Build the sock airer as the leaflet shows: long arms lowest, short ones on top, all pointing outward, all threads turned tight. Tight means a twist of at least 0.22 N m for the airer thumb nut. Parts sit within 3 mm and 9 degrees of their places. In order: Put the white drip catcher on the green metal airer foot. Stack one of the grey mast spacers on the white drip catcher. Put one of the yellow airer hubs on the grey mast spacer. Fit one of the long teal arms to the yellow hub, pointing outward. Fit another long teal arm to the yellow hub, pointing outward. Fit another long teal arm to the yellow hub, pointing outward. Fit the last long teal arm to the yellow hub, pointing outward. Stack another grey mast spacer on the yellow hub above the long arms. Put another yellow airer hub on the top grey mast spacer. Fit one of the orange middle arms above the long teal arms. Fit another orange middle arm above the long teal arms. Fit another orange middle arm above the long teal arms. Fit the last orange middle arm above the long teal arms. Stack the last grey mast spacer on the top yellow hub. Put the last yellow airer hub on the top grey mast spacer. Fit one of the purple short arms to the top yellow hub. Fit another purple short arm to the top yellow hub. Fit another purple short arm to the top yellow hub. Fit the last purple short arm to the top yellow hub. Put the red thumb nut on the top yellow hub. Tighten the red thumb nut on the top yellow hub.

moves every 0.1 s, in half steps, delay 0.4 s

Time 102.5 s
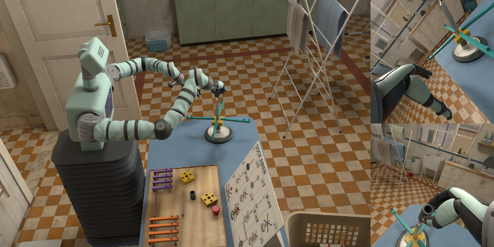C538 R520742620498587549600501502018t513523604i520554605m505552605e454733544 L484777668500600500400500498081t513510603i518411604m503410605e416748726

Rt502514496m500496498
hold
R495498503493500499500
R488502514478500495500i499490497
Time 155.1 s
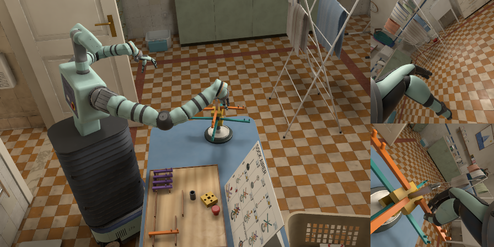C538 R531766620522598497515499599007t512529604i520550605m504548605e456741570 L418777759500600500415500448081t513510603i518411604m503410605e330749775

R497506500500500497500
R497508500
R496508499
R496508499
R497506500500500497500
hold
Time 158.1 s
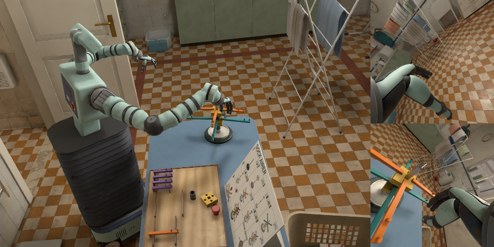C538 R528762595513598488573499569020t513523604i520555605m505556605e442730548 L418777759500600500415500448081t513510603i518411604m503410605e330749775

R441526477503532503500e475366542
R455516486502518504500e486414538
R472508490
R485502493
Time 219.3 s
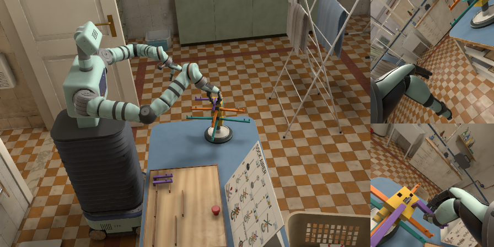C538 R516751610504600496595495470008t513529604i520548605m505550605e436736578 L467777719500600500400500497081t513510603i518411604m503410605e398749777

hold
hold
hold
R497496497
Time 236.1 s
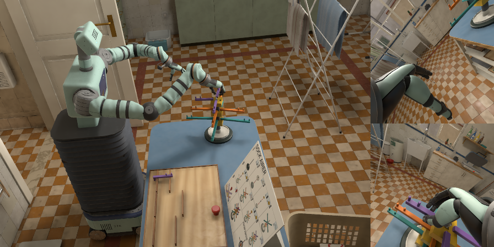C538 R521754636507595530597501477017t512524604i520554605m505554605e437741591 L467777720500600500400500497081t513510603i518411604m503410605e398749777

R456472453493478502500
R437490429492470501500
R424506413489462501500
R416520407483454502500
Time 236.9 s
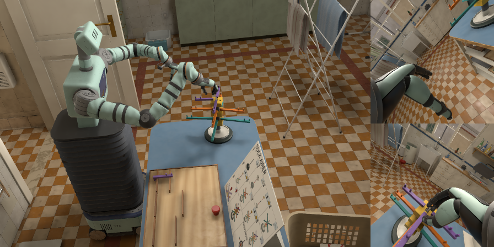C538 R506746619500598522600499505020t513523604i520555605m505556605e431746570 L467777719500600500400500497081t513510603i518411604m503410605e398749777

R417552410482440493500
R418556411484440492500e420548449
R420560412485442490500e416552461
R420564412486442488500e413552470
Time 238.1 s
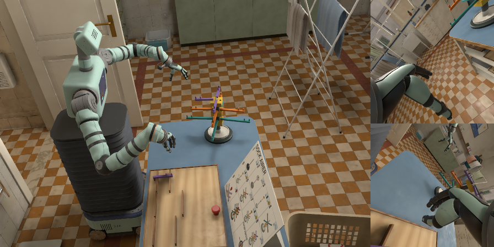C538 R455783560521598495526499596020t513523604i520555605m505556605e378777539 L467777719500600500400500497081t513510603i518411604m503410605e398749776

R483522483498492499500
R491510492498496499500
hold
hold
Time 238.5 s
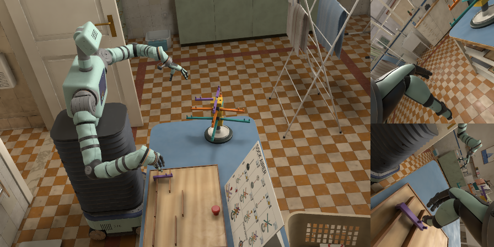C538 R444797547529596500502499600020t513523604i520555605m505556605e369781541 L467777719500600500400500497081t513510603i518411604m503410605e398749776

hold
hold
hold
R500496503
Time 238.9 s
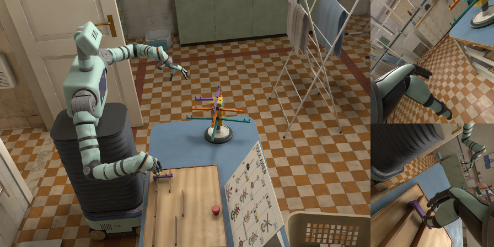C538 R443799545530595500500500600020t513523604i520555605m505556605e368782541 L467777719500600500400500497081t513510603i518411604m503410605e398749776

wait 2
R499498502
hold
R499500502
R497514500
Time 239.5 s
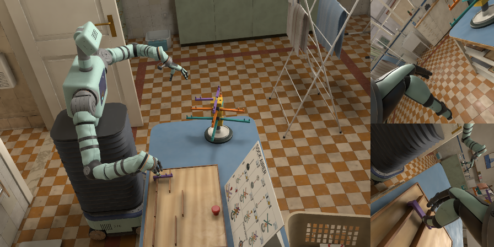C538 R443799545530595500500500600020t513523604i520555605m505556605e369782541 L467777719500600500400500497081t513510603i518411604m503410605e398749776

R497528500t500503500i500498500m500498500
R497526500t500505500i500496500m500495500
R499514502500498500500
R499504502t500504500i500496500m500495500
Rt500504500i500496500m500495500
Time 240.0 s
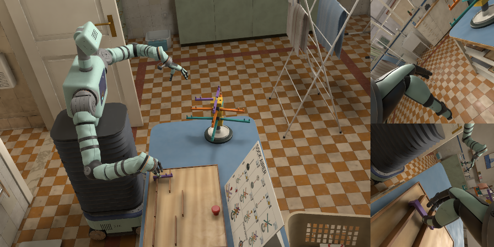C538 R443804545530595500499500600018t513524604i520555605m505555605e369784543 L467777719500600500400500497081t513510603i518411604m503410605e398749776

Rt500502500i500496500
Rt500503499i499500500m500499499
Rt501508497i499498499m500498498
R497496500t501513495i499497498m500496497
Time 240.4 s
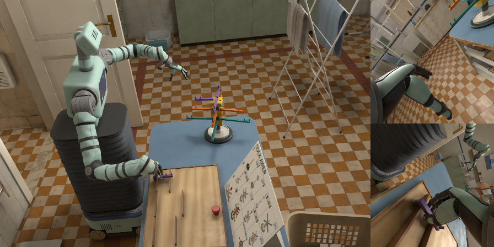C538 R443805546530595501499500600009t513528605i520550605m505550606e369785544 L467777719500600500400500497081t513510603i518411604m503410605e398749776

R497488500i499495498
R499478502t501511497i499494498m499494498
R499470502t501510497
R497462500
R497458500e506480484
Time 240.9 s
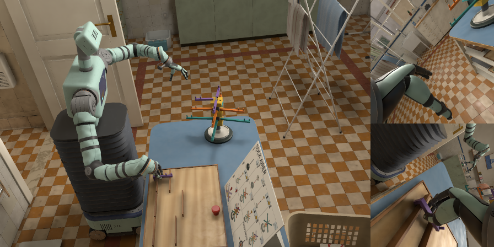C538 R443804545530595501499500600008t513530604i520551605m506550605e369784543 L467777719500600500400500497081t513510603i518411604m503410605e398749776

R499456502e507480485
R499456502e507478482
R499460502
R500466500
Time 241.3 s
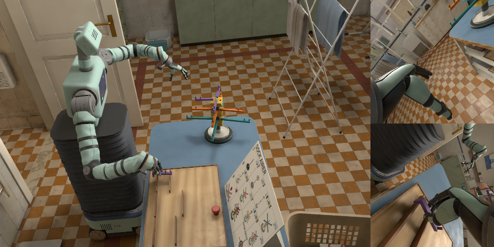C538 R443796546530595500499500600008t513530604i520550605m505550605e369780540 L467777719500600500400500497081t513510603i518411604m503410605e398749776

R498474499
R497486500
hold
hold
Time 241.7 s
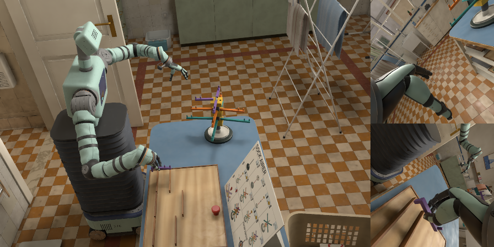C538 R443789546530595500499500600008t513530604i520550605m505550605e369775536 L467777719500600500400500497081t513510603i518411604m503410605e398749776

B500500501
Rt500510496m500494497 B500499508
B499497520
B498494534
R497496500 B497492548
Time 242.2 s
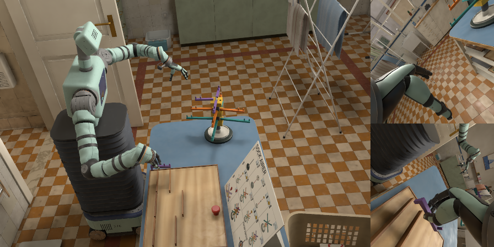C538 R443788546530595501499500600008t513530604i520550605m505550605e369774535 L467777719500600500400500497081t513510603i518411604m503410605e398749776

B496491559
B496490566
B496489570
B496489572
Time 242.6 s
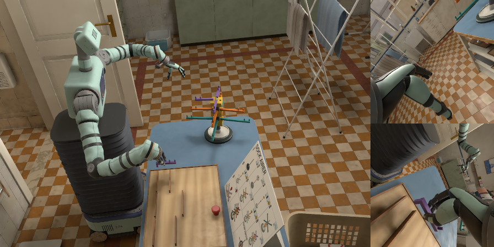C538 R453788554529595503489500599008t513529604i520550605m505549605e380774536 L459777729500600500401500487081t513510603i518411604m503410605e385749779

B497489570
B497489565
B497491557
B497493546
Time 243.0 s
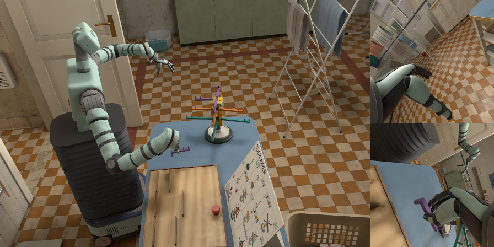C538 R470788574528595510468500595008t513529604i520550605m505549605e403774542 L440777747500600500406500467081t513510603i518411604m503410605e357749781

B498495533
B499497519
hold
Rt499510497i500496499
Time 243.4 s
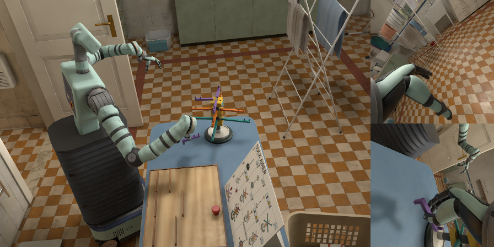C538 R482788594526596514452500588008t513529604i520550605m505549605e421774550 L421777758500600500413500451081t513510603i518411604m503410605e334749777

hold
hold
R494466508501504498500
R492432516501510498500
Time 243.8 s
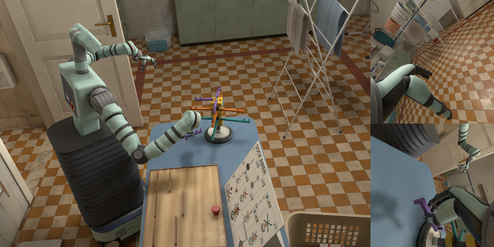C538 R483788598525596515449500586008t513529604i520550605m505549605e424774552 L418777760500600500415500448081t513510603i518411604m503410605e330749776

R495404527501518498500e526456488
R505384538501524498500e541446495
R521378544503528497500e554434504
R539382543504530495500e561430514
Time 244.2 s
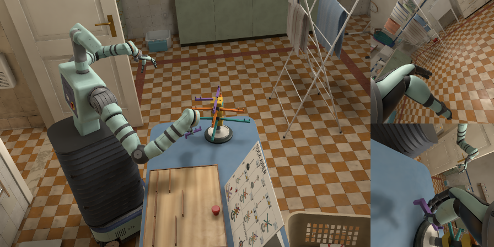C538 R483778600527595514454500589008t512529604i520549605m505549605e425771550 L418777760500600500415500448081t513510603i518411604m503410605e330749776

R563392543504532495500e567430529
R583406541504532495500e570434548
R600426536504532495500
R612446531505532494500
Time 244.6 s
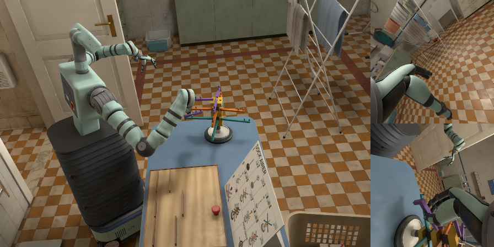C538 R488756608531595509472500596008t512529604i520549605m505549605e436757550 L418777760500600500415500448081t513510603i518411604m503410605e330749776

R622474526504530493500
R621498523501528493500e551488592
R596522520499522494500
R561538514499516494500
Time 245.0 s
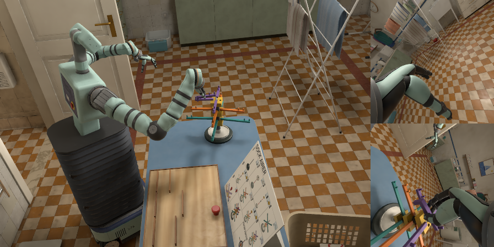C538 R509740616534594503495498600008t512529604i520549605m505549605e450743562 L418777760500600500415500448081t513510603i518411604m503410605e330749776

R528536507499512494500
R503526503t501511497
R494512501500502497500
hold
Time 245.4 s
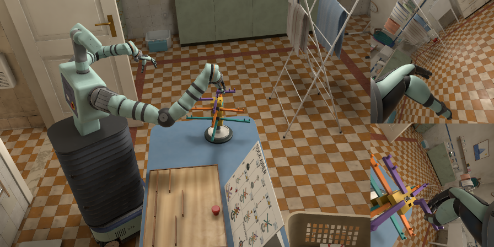C538 R531744620536593498511497599008t512529604i520549605m505549605e458742577 L418777760500600500415500448081t513510603i518411604m503410605e330749776

hold
hold
R497498500
R497498500
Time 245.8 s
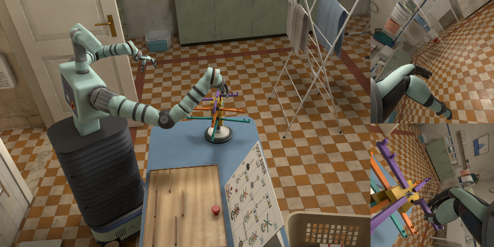C538 R531748620537593497514497599008t512529604i520550605m505549605e457745577 L418777760500600500415500448081t513510603i518411604m503410605e330749776

R497498500
hold
hold
R497498500500504500500
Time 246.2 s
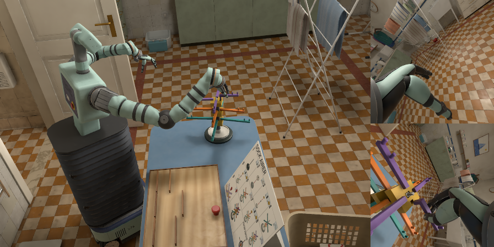C538 R531748621537593497514497599008t512529604i520550605m505549605e457745577 L418777760500600500415500448081t513510603i518411604m503410605e330749776

R496500502502508501500
R497502500504508501500
R497506500
R497508500500502500500
R497508500t501511496i499495498
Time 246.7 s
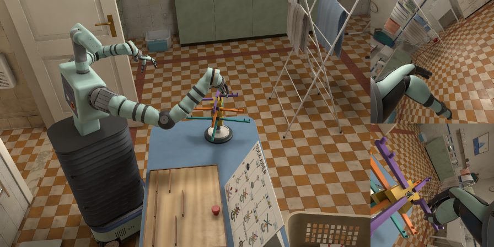C538 R531748621537593497518496598008t512529604i520550605m505549605e457746577 L418777760500600500415500448081t513510603i518411604m503410605e330749776

R497506500
hold
hold
hold
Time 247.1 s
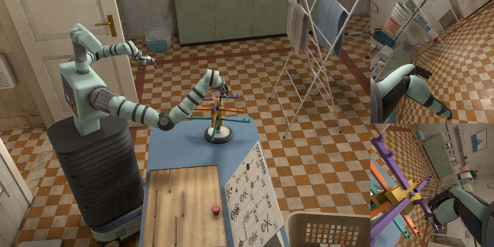C538 R531751621536593497520496598007t512529604i520549605m505550605e456748576 L418777760500600500415500448081t513510603i518411604m503410605e330749776

hold
hold
R496494499
hold
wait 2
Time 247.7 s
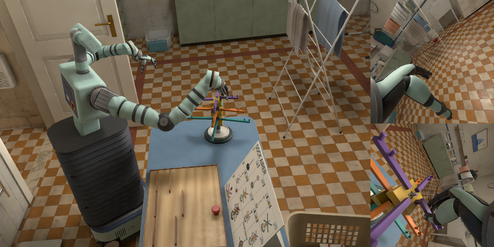C538 R531751621536593497520496598007t512529604i520549605m505550605e456748576 L418777760500600500415500448081t513510603i518411604m503410605e330749776

R498498499
R497504500
R497508500
R497508500
R497506500500500497500
R497506500
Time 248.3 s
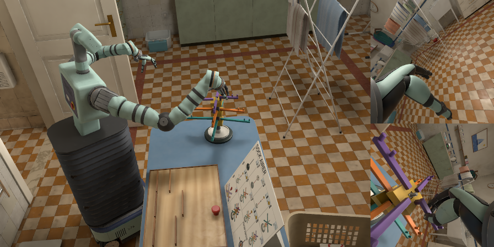C538 R531751621536593497520496598007t512529604i520549605m505550605e456748576 L418777760500600500415500448081t513510603i518411604m503410605e330749776

R496504499
hold
hold
R497496500
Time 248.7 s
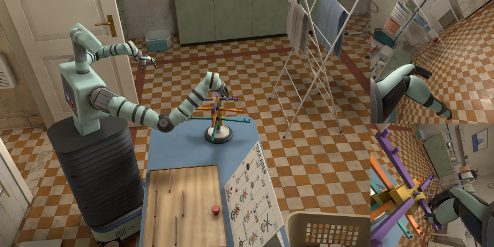C538 R531754621537593496519496598007t512529604i520549605m505550605e455750576 L418777760500600500415500448081t513510603i518411604m503410605e330749776

Rt501508498i499497499m500496499
R497498500t500502500i500499500m500499500
Rt500499500i500501500m500501500
Rt500499500i500501500
Rt500498500i500502500m500502500
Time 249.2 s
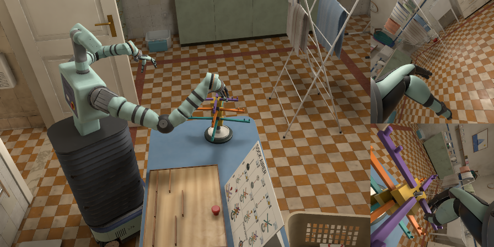C538 R531754621537593496519496598008t512529604i520549605m505550605e455750575 L418777760500600500415500448081t513510603i518411604m503410605e330749776

Rt500498500i500503500m500503500
Rt500497500i500504500m500504500
Ri500502500
R497494500t501497500i500502500
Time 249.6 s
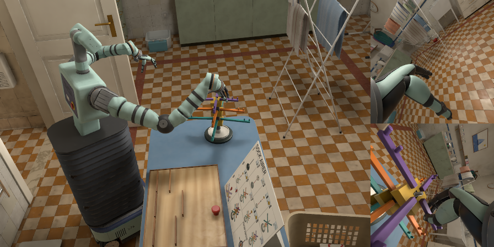C538 R531754621537593496520496598011t512527604i520551605m505551605e455750575 L418777760500600500415500448081t513510603i518411604m503410605e330749776

R497486500m500501500
R497476497500502500500t501497500i500503500m500503500
R497466495500504500500t500492500i500508500m500508500
R494462485502508501500t500487500i500514500m500513500
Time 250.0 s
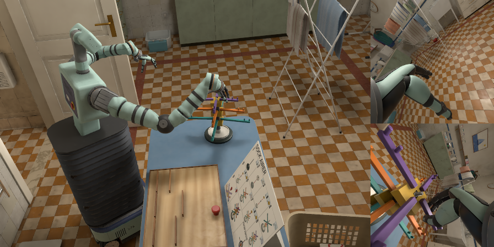C538 R531754621537593496519496598017t512524604i520554605m505555605e455750575 L418777760500600500415500448081t513510603i518411604m503410605e330749776

R490476463500516503500t500488500i500513500m500512500
R487498437500524503500e481506463
R484514413502534504500t500496500e468516447
R479524397504544508500e459518437
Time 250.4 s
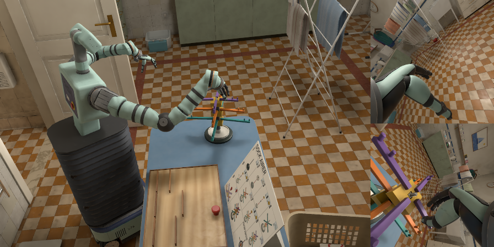C538 R531748620537593495523496597031t512518605i520561605m505562605e456747575 L418777760500600500415500448081t513510603i518411604m503410605e330749776

R479532388504554508500
R478536386504560508500
R477540384505562509500
R477540384505564509500e452518455
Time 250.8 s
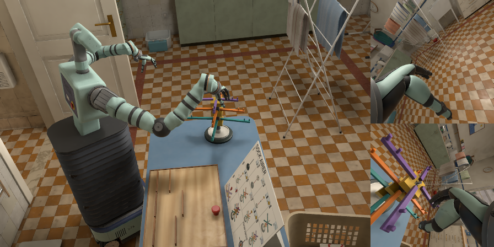C538 R528751602531594488547496588047t512510605i520570605m505569605e449749563 L418777760500600500415500448081t513510603i518411604m503410605e330749776

R477540387506568508500
R479542388508568506500
R479542388509568505500
R479542388509568505500
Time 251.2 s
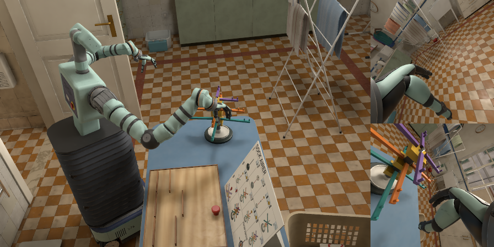C538 R523760576517597481581497558048t512509605i520570605m505570605e437753549 L418777760500600500415500448081t513510603i518411604m503410605e330749776

R476544389509568502500e471522488
R476546389510570501500
R475546386510570501500
R474548385508568499500
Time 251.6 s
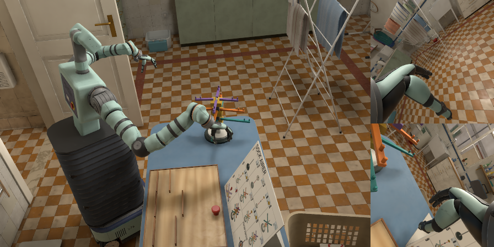C538 R518770551504599483599498510048t512509605i520570605m505570605e428756543 L418777760500600500415500448081t513510603i518411604m503410605e330749776

R474548385507564498500
R474548385507562495500
R471550385507560495500
R472548390504554495500
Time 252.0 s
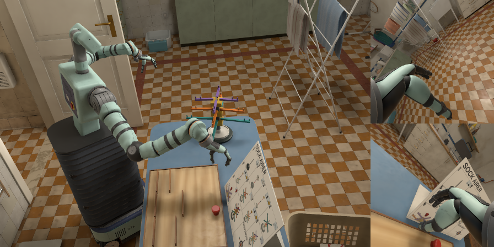C538 R513780527497600492591499459048t512509605i520570605m505570605e423760541 L418777760500600500415500448081t513510603i518411604m503410605e330749776

R478538411503540497500
R483528433500528497500
R486520457500520497500
R491512477498512499500
